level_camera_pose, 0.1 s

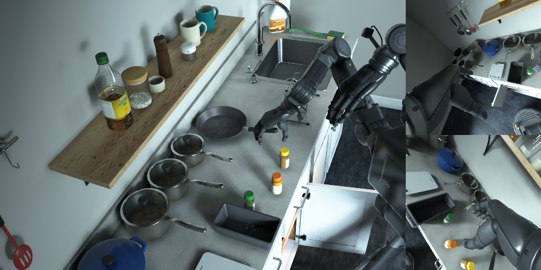R 146 1082 1191, 0 100 0, -100 0 -1, 71, tips 15 4 124, 21 90 125, 4 90 125, -12 91 122, -27 92 108. L 319 753 921, 0 100 0, 94 0 33, 96, tips 15 12 123, 21 -106 124, 4 -106 125, -13 -107 122, -28 -104 102. Camera 1439, -7 65 75, 99 10 0
R537771548500600500400500499071t500500500i500500500m500500500r500500500l500500500 L580688480500600500594500533096t500500500i500500500m500500500r500500500l500500500

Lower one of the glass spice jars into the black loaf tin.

R530784546500600501400499504072m500501500r500499500l500501499
